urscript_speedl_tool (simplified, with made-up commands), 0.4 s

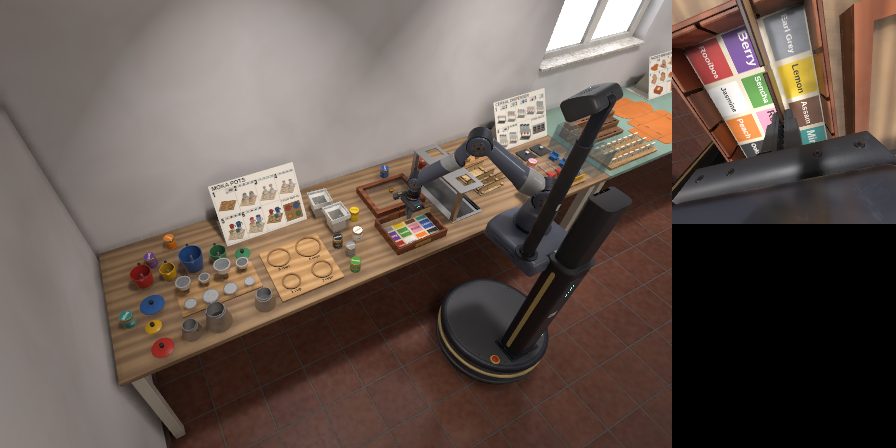R 377 1427 1450, -2 100 -1, -46 0 89, 5. Base. Camera 1510, 1 72 70, 100 -1 0

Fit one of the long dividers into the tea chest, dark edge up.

speedl(in_tool([-0.003, -0.001, 0.015, 0.00, 0.00, 0.00]), a=5)
rq_move(255)
set_base([0.000, 0.000, 0.000])
